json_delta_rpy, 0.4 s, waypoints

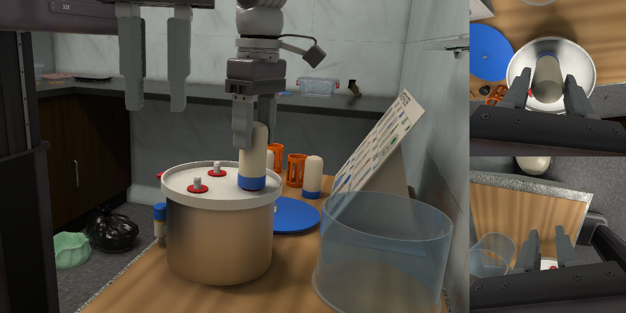R 470 -388 329, 0 -1 -100, -94 -33 0, 26. L 483 -92 230, 0 0 -100, -34 -94 0, 51. Base. Camera 636 -703 375, -28 92 -27, 95 30 4

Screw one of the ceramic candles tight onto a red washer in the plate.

{"right": {"position": {"x": 0.2, "y": -0.1, "z": -0.5}}, "left": {"position": {"x": -0.2, "y": -0.3, "z": 5.4}, "rotation": {"roll": -0.4, "pitch": -0.1, "yaw": 34.6}}, "base": {"forward": -0.1, "left": 0.0, "turn_left": 0.0}}
